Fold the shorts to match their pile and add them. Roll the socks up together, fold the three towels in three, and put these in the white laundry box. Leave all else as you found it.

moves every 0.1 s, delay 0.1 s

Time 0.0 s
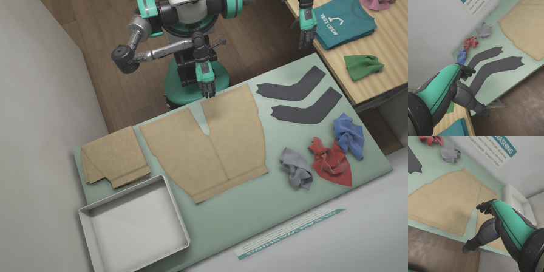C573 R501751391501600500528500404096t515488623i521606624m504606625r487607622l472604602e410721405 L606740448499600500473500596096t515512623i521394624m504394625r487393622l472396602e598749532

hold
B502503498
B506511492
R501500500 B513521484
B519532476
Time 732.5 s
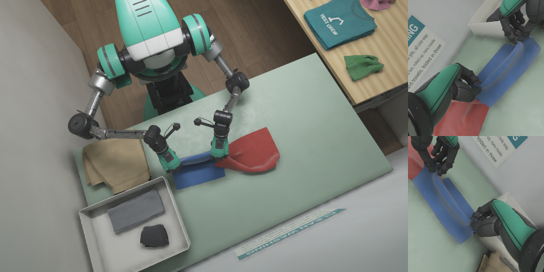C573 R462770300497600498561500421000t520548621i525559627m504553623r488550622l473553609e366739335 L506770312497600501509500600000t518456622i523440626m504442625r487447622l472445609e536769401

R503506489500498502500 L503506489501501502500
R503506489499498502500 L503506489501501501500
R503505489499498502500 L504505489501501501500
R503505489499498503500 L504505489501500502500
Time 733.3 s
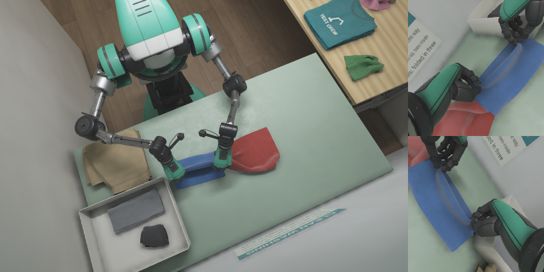C573 R465775291490599497565505424000t520548621i525560627m504553623r488550622l473553609e372741333 L509775303492600505511496599000t518456622i523440626m504442625r487447622l472445609e532766396

R503508490499499503500 L503508490502501501500
R502508490500499503500 L503508490
R502509490500499502500 L503509490501500501500l500501500
R502509490500499502500 L503509491502500501500
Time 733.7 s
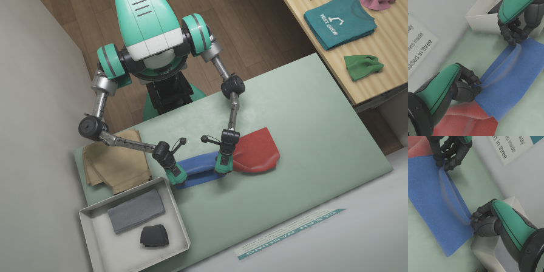C573 R466779286486599497567507426000t520548621i525560627m504553623r488550622l473553609e376742333 L510779298491599508512493599000t518456622i523440626m504442625r487447622l472445609e530765394

R503509491500498502500 L503509491502501501500
R503509492500499502500e508498499 L503508491
R502509492501500502500 L503509491502500500500
R502508492 L502508492
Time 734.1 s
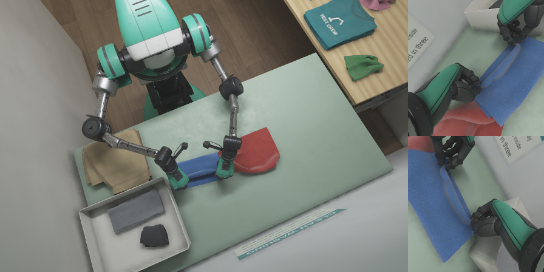C573 R468783282483599497568509427000t520548621i525560627m504553623r488550622l473553609e379742332 L511783294489599511513491599000t518456622i523440626m504442625r487447622l472446609e527763391

R501508492501500501500 L502508492502500499500
R502508492501500501500 L502508493
R502508493501500501500 L502508493501500500500
R501505496 L502505496501500500500t502472485
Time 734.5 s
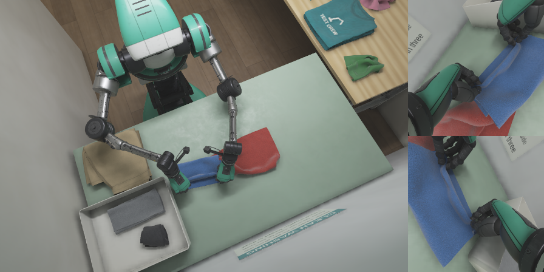C573 R468787279481598499568512427000t520548621i525560627m504553623r488550622l473553609e383743332 L512787291490599514513488598000t518456622i523440626m504442625r487447622l472446609e524761389

hold
R499499500
Lr500501500
Ri495476490 L500500500
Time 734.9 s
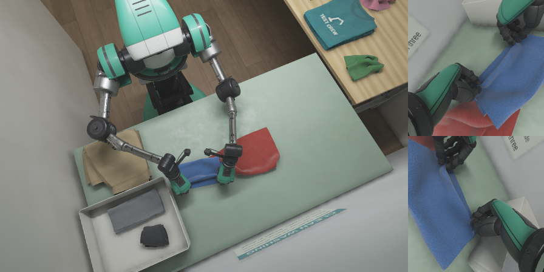C573 R469788278481598499568513427000t520548621i525560627m504553623r488550622l473553609e384743332 L512788290490598514513487598000t518456622i523440626m504442625r487447622l472446609e523760388

R500500499t498516492i495482493m501498499r500503500l499502500 L500500499t500481491i497516494m501507497r500498500l500498500
R501500499t497498500i498493497m500504501r500508500l500506500 L500500498t498498499i498506498m501501499r500493500l500494500
R501500498500500501500t497486503i501500498m500508502r500511500l500510500 L500499498t497510502i499500499m500497500r500492500l501493500
R501499498t496483503i500500498m500508502l500507500 L500499498t497512502i500499499m500497500r500493500l501493500
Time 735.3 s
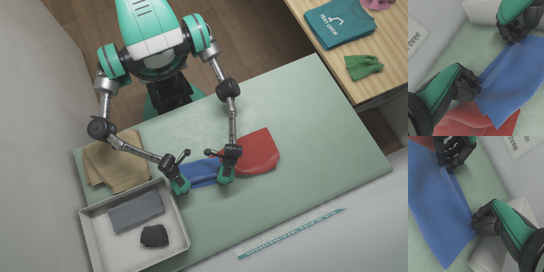C573 R469788277481598499568512427000t519548621i521561627m504554623r488553622l472555609e384743332 L512788289490598514513487598001t517456623i521440626m504441625r487445622l472444609e523759387

R501499498t496484503m501507502l500505500 L500499498t498512501l500495500
R502498499t498493501m500503501r500502500l500503500 L499499498t499506500
R502498498t500493500i500506500m500506500r500507500l500507500 L499498497t500507500i500494500m500494500r500494500l500493500
R503498497t500496500 L499498496r500493500
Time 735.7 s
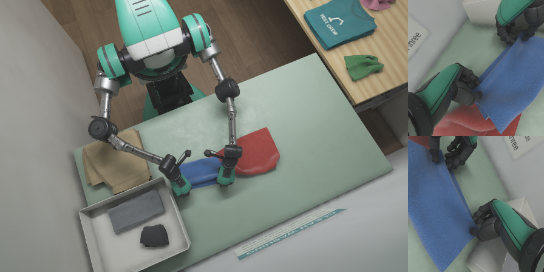C573 R469788277480598499567513427017t515530625i521561625m504563626r488562622l473563609e386743332 L512788288490598514513487598015t515469624i521439625m504439625r487439622l473436609e522758386

R503498497 L499497496r500495500
R503496498t500499500i500502500l500502500 L499496497i500498500l500498500
R502491500t500498500i500503500m500502500r500502500l500503500 L500492499t500502500i500497500m500497500r500498500l500497500
R501486501 L501486501m500498500
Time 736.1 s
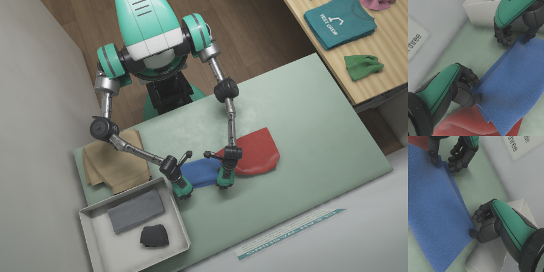C573 R471787275480598499567513427026t515526625i521567625m504567625r488568622l473569609e387742332 L512787287490598515513487598026t515474624i521433625m504433625r487432622l473430609e521756385

R501481502 L502480502
R502478502t500497500i500502500m500502500r500502500l500502500 L504478503t500503500i500498500m500498500r500497500l500498500
R502479503500500498500t500494500i500505500m500505500r500505500l500505500 L505480504498498499500t500506500i500495500m500495500r500494500l500495500
R503482504499499497500m500505500 L506482506497497499500m500495500
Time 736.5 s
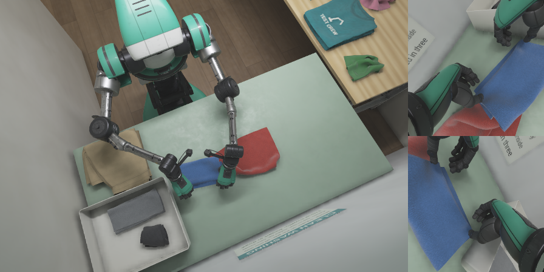C573 R471780276480598499567513427030t515524625i521570625m504569625r487570622l473572609e388740332 L513780287490598514513487598030t515476624i521430625m504431625r487430622l473428609e521753385

R502484506499499496500 L507484509497497498500
R503484508499499496500 L509484511497497498500
R502484510499499496500 L512485513497496498500
R503485512499499496500e491494500 L515485516496496499500
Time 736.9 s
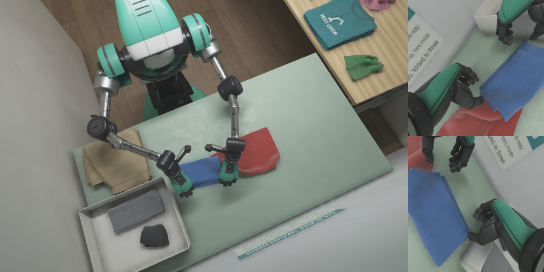C573 R473774278485599498569509428040t514519625i521574625m504574625r487574622l473577609e386738332 L516774290492599509509491599040t515481624i521426625m504426625r487425622l473423609e526755388

R504485514500499496500 L517484519496496499500
R504486516500500496500 L518486521497497498500
R505485518499499495500 L521485523497497498500
R504487519499499496500 L522487526497496498500e521504521
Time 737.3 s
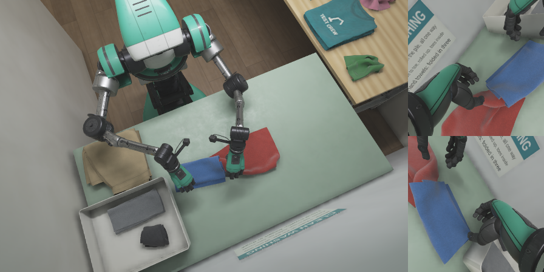C573 R474768283491600497570504429040t514519625i521574625m504574625r487575622l473577609e383737332 L523767297494600503503497600040t515481624i521426625m504426625r487425622l473423609e533759394

R504487520499499496500 L525486528497496498500
R505487522500499496500 L526487530497497498500
R505489523500499496500 L529489532497497499500
R506489524500499496500 L530489534497497499500
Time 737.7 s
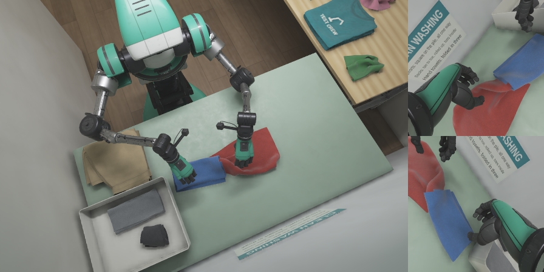C573 R476762291498600495571498430040t514519625i521574625m504574625r487575622l473577609e380736332 L533762308497600498498502600040t515481624i521426625m504426625r487425622l473423609e542761403

R506490526499499496500 L532489536497496498500
R506490528499499496500 L534490538497496498500
R506491530499499496500 L536491540497497498500
R507492529500500496500 L534492539498497498500
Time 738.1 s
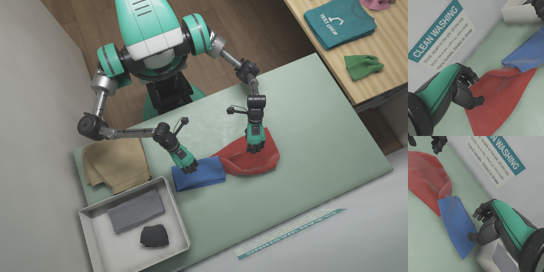C573 R479758302503600493572493431040t514519625i521574625m504574625r487575622l473577609e378736332 L546758323499600492492507599040t515481624i521426625m504426625r487425622l473423609e550764416

R505495519500500498500 L522494525499498499500
L509497510
hold
hold
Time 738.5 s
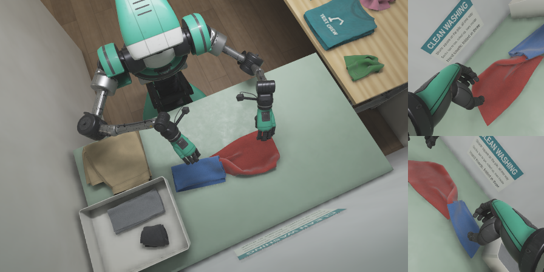C573 R481756310507599493571490431040t514519625i521574625m504574625r487575622l473577609e377736332 L555755333501599490490511599040t515481624i521426625m504426625r487425622l473423609e554764427

hold
L500500500
hold
R500499500
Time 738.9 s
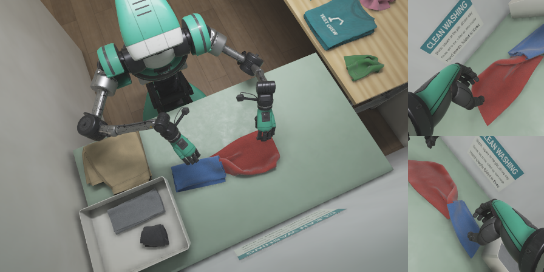C573 R481756310507600493572490431040t514519625i521574625m504574625r487575622l473577609e378736332 L555756333501600490490510599040t515481624i521426625m504426625r487425622l473423609e554764426

L500500500
L500500500
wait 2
B498501500
B492505500
B482512500
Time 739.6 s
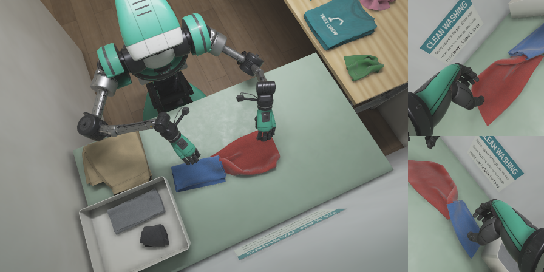C573 R481756310507600493572490431040t514519625i521574625m504574625r487575622l473577609e378736332 L555756333501600490490510599040t515481624i521426625m504426625r487425622l473423609e554764427

B472518500
B464523500
B458527500
B453531499
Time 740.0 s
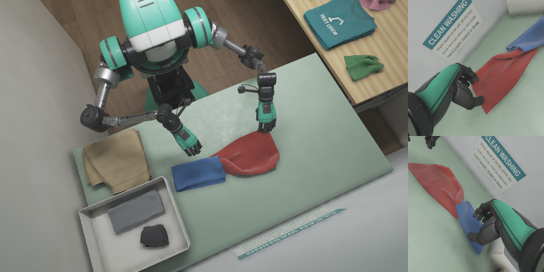C573 R483756319507600494572491431040t514519625i521574625m504574625r487575622l473577609e380736344 L557756342501600491490510599040t515481624i521426625m504426625r487425622l473423609e556764439

B450533499
B448534499
B449533500
B451531500
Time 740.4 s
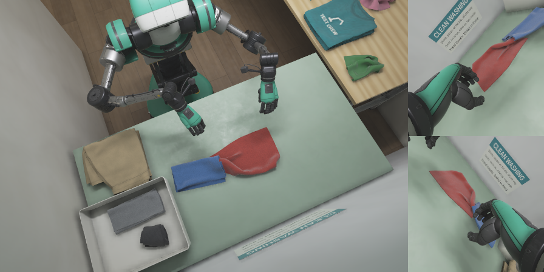C573 R487756345507600493571490431040t514519625i521574625m504574625r487575622l473577609e384736368 L561756369501600490490510599040t515481624i521426625m504426625r487425622l473423609e560764462

B456528500
B463524500
B471519500
R500501498 B480514500
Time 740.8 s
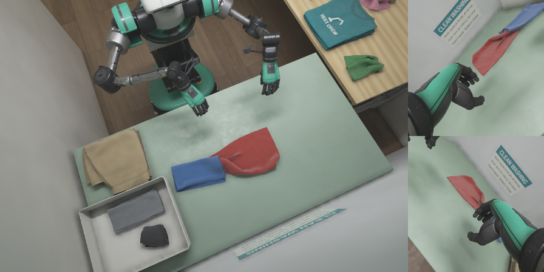C573 R490755367507600493571490431040t514519625i521574625m504574625r487575622l473577609e387736390 L565756391501599490490510599040t515481624i521426625m504426625r487425622l473423609e563764483

B490507500
hold
hold
hold
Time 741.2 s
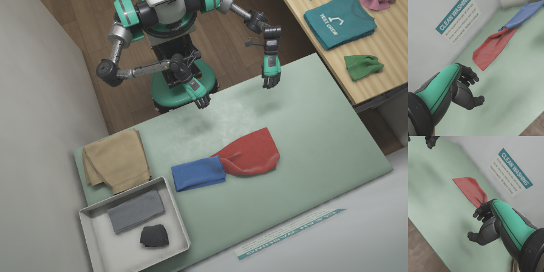C573 R492755374507600493571490431040t514519625i521574625m504574625r487575622l473577609e388735396 L566756397501599490490510599040t515481624i521426625m504426625r487425622l473423609e565764490

hold
hold
hold
hold
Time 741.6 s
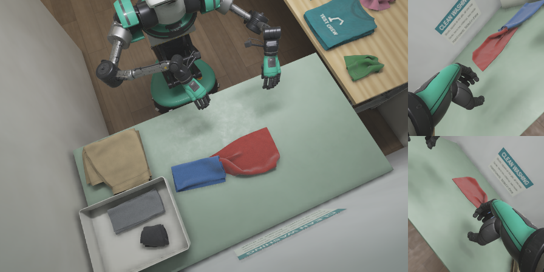C573 R492755373507600493571490431040t514519625i521574625m504574625r487575622l473577609e388735396 L566756397501600490490510599040t515481624i521426625m504426625r487425622l473423609e565764490

R485501497t501498500i500502500m500502500r500502500l500502500 L499506484500501498500t500495500i500503500m500504500r500504500l500503500
R470502494499501499500 L498512470500503497500t500494500i500504500m500505500r500505500l500504500
R462502492 L496515463500504496500i500504500m500505500r500505500l500504500
R463502492499501499500t500499500 L496514463500504495500t500496500i500504500m500505500r500505500l500505500
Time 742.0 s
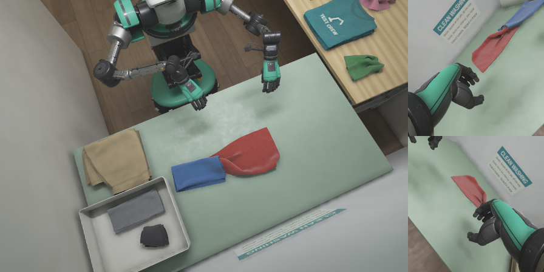C573 R486756372507599492571490430043t515518625i521576625m504576625r487576622l473578609e383737397 L566758390503600490492510599034t515477624i521428625m504429625r487428622l473426609e563764486

R465502493499501499500 L498514465499504495500t500496500i500504500m500505500r500505500l500505500
R466503493499502499500 L499514467499504496500t500496500i500504500m500505500r500505500l500505500
R466503494 L499514469499503496500t500496500i500504500m500505500r500505500l500505500
R467502494500501499500e470498516 L500513470499503495500t500496500i500504500m500505500r500505500l500505500
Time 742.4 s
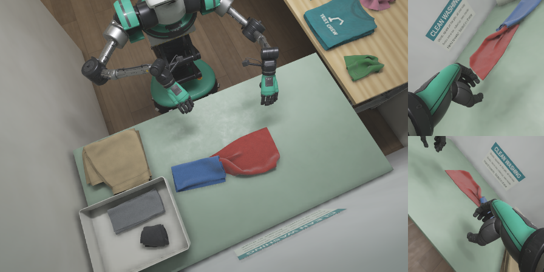C573 R471757368509599490569487429044t515517625i521576625m504576625r487576622l473578609e369739401 L565765376508599490498510600023t515472624i521433625m504435626r487434622l473432609e559763476

R469502494500501499500 L501513473500504495500t500496500i500504500m500506500r500506500l500505500
R470501493499502499500 L502513477500504496500t500496500i500504500m500506500r500506500l500505500
R471502494 L503512479499502497500t500496500i500504500m500506500r500506500l500505500
R470502493 L504512481499501498500t500496500i500505500m500506500r500506500l500505500
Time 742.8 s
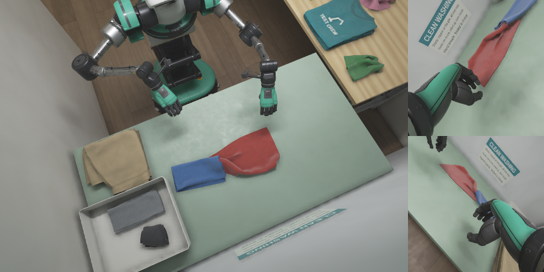C573 R458758365510599489568485428044t515517625i521576625m504576625r487576622l473578609e357738408 L566770365513599490504509599012t515467624i521438625m504442626r487441622l472438609e554761469

R469502494 L504510481t500495500i500505500m500506500r500506500l500505500
R468502493 L505510481500501499500t500495500i500505500l500506500
R468502493 L505510481500501498500t500495500i500505500
R468502493 L504510482t500495500i500505500
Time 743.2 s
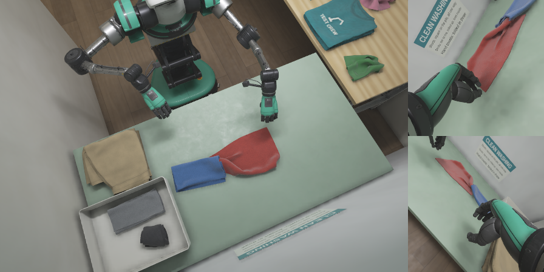C573 R446759362510599489567485428044t515517625i521576625m504576625r487576622l473578609e347738416 L568775357515598490506509599001t515462624i521444625m504449626r487448622l472445609e550759463

R469502493 L504510484500501499500t500496499i500502499m500501499
R471501494 L505510485500501499500t501486495i499507497m500504498
R474502494 L504509486t503475488i499513494m501507496
R476502495 L503509487500501498500t502482492i499510496m501505497
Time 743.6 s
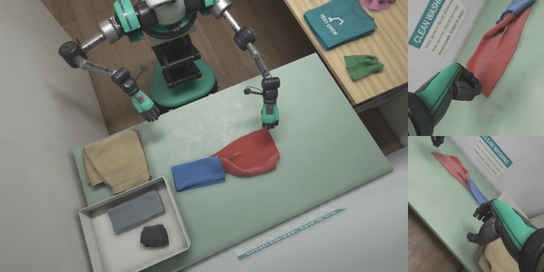C573 R434760359510599489568485428044t515517625i521576625m504576625r487576622l473578609e340737424 L569779351516598491507508599000t515458624i521447625m504450625r487449622l472447609e546755457

R479501495 L503509489t501493497i499505498m500502499
R483501496 L503509491t500501500i499502499m499500500
R488501498 L502510494500501499500i500502500
R492500499 L501509496
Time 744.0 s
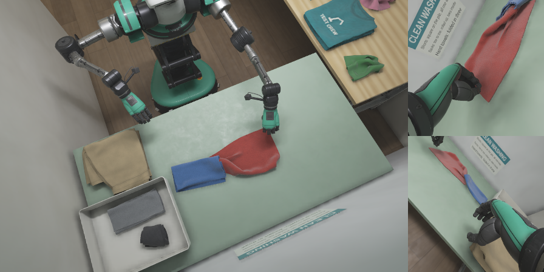C573 R425760357510599489568485428044t515517625i521576625m504576625r487576622l473578609e336736430 L571783346518598491508508599000t515455623i521447625m504451625r487449622l472447609e541750452

L500510499500501499500m501500500
L500509499
L500510500501500500500
R500500500 L500510500502500500500
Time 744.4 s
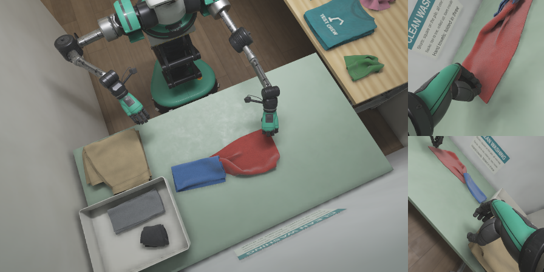C573 R422761357510599489568485428044t515517625i521576625m504576625r487576622l473578609e336735431 L571787344519598491510507599000t515457623i522447626m504450625r487449622l472447609e540750451

L499510500
L500509500501500499500i499502499
hold
L500501500t501492498i499505498m500505499r500504500l500504500
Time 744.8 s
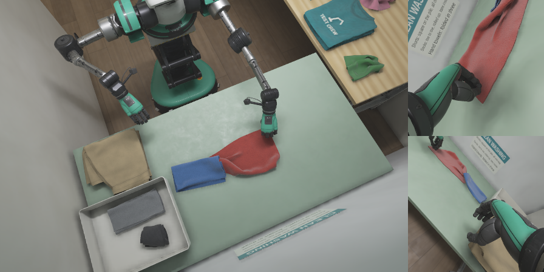C573 R422761357510599489568485428044t515517625i521576625m504576625r487576622l473578609e336735431 L571791344519598493510505599000t515457623i521447626m504450625r487449622l472447609e538749450

Lt503480491i499512495m500508497
Lt504469483i499518491m501511494
L500500502
L501500509501498500500i499518491m502509495
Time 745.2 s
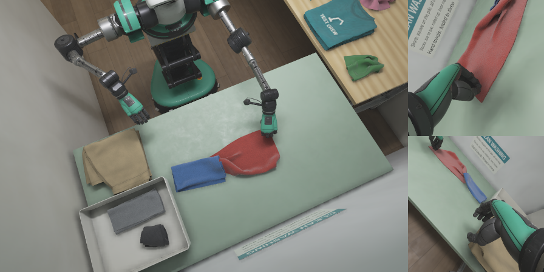C573 R422761357510599489568485428044t515517625i521576625m504576625r487576622l473578609e336735431 L571792344520598493510505599000t515455623i521448625m504453625r487452622l472451609e538749450

L502500518502495500500
L502500523503494500500m502508496
L501500523503494501500
L499500522503494501500
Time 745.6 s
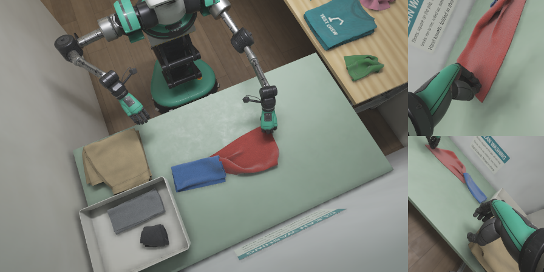C573 R422761357510599489568485428044t515517625i521576625m504576625r487576622l473578609e336735431 L572792350520598496505503600000t514451621i521447625m503454624r487453622l472451609e544757456

L498500521503495500500
L496500521504495500500
L496499521504494500500e510506514
L495499520503494500500
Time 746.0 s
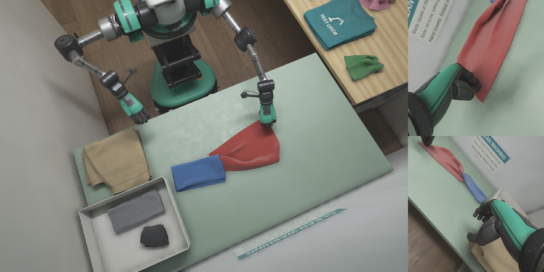C573 R422761357510599489568485428044t515517625i521576625m504576625r487576622l473578609e336735431 L571792359520598502497499600000t514451621i522447625m503454624r487453622l472451609e548763463

L494500519503495500500
L492500519503495501500
L492499518503494501500
L491500518503494501500
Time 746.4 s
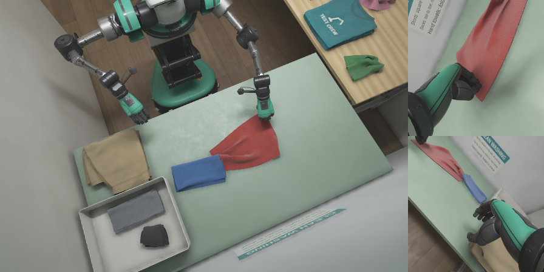C573 R422761357510599489568485428044t515517625i521576625m504576625r487576622l473578609e336735431 L568792367519598507489495599000t514451621i522447625m503454624r487453622l472451609e552766469

L490500517503494501500
L488500517503494501500
L487499516503494501500
L486500516503495500500
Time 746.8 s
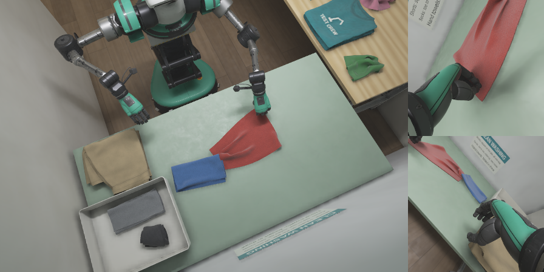C573 R422761357510599489568485428044t515517625i521576625m504576625r487576622l473578609e336735431 L564792374518598512480492598000t514451621i522447625m503454624r487453622l472451609e553769473

L485500515503495500500
L484499515502494501500
L483499515502494501500
L482500514503494501500
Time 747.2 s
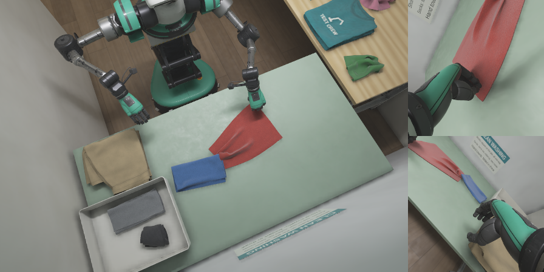C573 R422761357510599489568485428044t515517625i521576625m504576625r487576622l473578609e336735431 L558792381516597516473488595000t514451621i522447625m503454624r487453622l472451609e554771475

L483500512503495501500
L488500508502497500500
hold
hold
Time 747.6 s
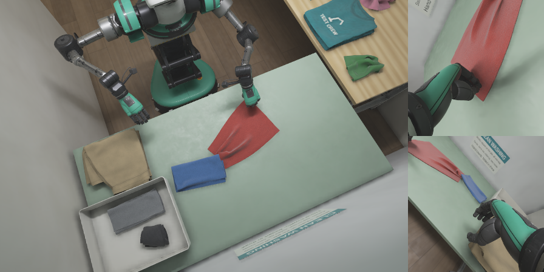C573 R422761357510599489568485428044t515517625i521576625m504576625r487576622l473578609e336735431 L551792386514597520466486593000t514451621i522447625m503454624r487453622l472451609e553773476

hold
L493499504500498501500
L486499508500497501500
L482500510501497500500
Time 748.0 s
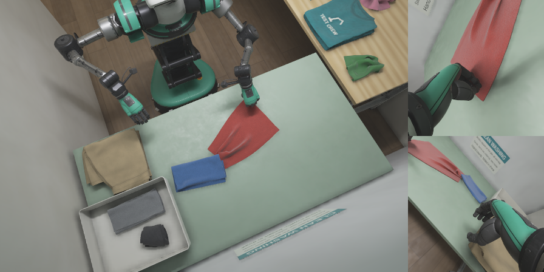C573 R422761357510599489568485428044t515517625i521576625m504576625r487576622l473578609e336735431 L551792386514597521466485593000t514451621i522447625m503454624r487453622l472451609e553773476

L482500510501497500500
L481500509501496500500
L481500509501496501500e498502499
L482500508501497501500
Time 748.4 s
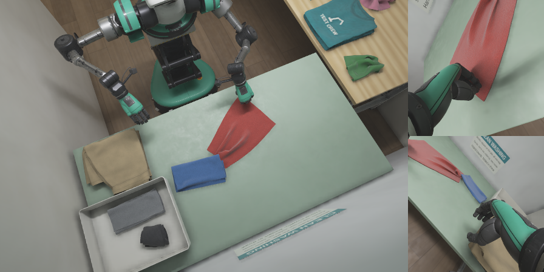C573 R422761357510599489568485428044t515517625i521576625m504576625r487576622l473578609e336735431 L544791390512597522461485591000t514451621i522447625m503454624r487453622l472451609e551775476

L483499508501497500500
L482500507501497500500
L482500506501496500500
L481500505501497501500
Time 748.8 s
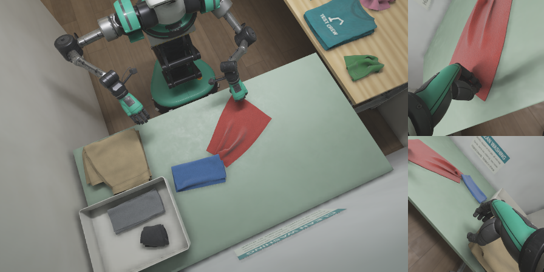C573 R422761357510599489568485428044t515517625i521576625m504576625r487576622l473578609e336735431 L536791393511597523457484589000t514451621i522447625m503454624r487453622l472451609e550776475

L482499505500497501500
L482500504500497500500
L482500504501496500500
L482500503501496500500
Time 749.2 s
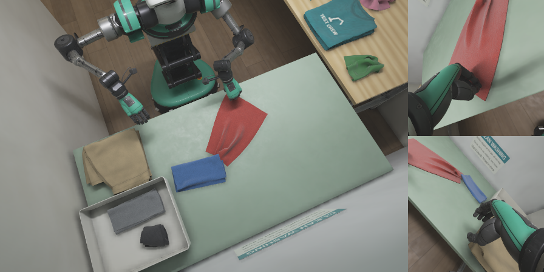C573 R422761357510599489568485428044t515517625i521576625m504576625r487576622l473578609e336735431 L528791395509597524452483586000t514451621i522447625m503454624r487453622l472451609e547778473

L482499503501497501500e497496492
L481499502501497501500e504488492
L481499502500497500500e507482491
L482500501500496500500e506482491
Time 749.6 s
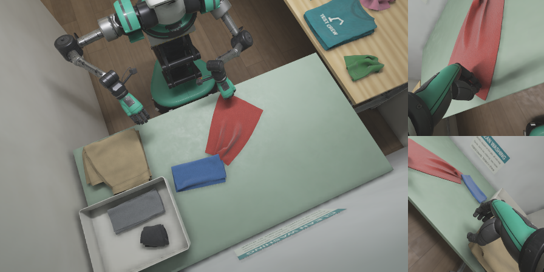C573 R422761357510599489568485428044t515517625i521576625m504576625r487576622l473578609e336735431 L520791397507596526448482584000t514451621i522447625m503454624r487453622l472451609e546776470

L482500501500496501500e504482490
L481500501501496501500e502483489
L481500501501497501500e500484489
L481499500501497501500e498485488
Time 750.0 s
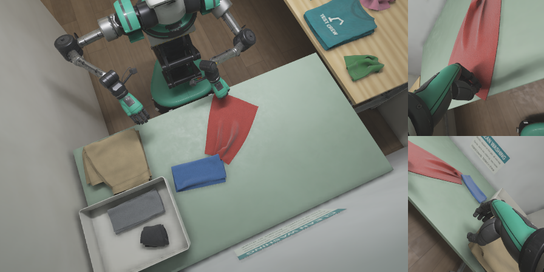C573 R422761357510599489568485428044t515517625i521576625m504576625r487576622l473578609e336735431 L512791397506596526444481580000t514451621i522447625m503454624r487453622l472451609e548769466

L481499499500497501500e496486488
L480500498500496500500e494487488
L480500498500496500500t505475486e493487487
L481499498500497500500e492488488
